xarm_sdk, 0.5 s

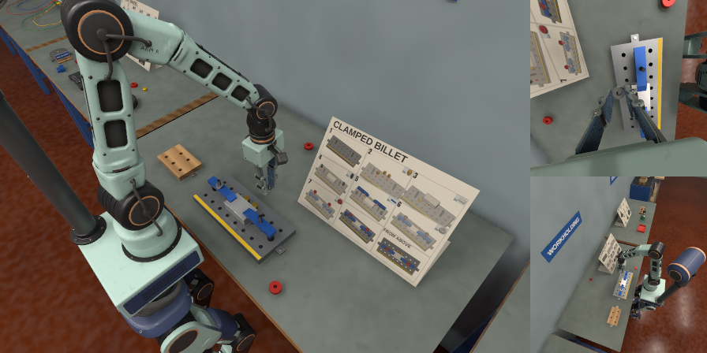R 362 -68 154, 1 1 -100, -99 -10 -1, 26. Base. Camera -43 -572 869, 43 54 -73, 73 -68 -7
arm.set_servo_cartesian([362.0, -68.4, 154.1, -179.4, 0.3, -84.1])
arm.set_gripper_position(158)
base.move(0.0, 0.0, 0.0)

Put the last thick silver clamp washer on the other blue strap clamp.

arm.set_servo_cartesian([296.3, -98.4, 126.2, -180.1, 0.4, -90.1])
arm.set_gripper_position(2)
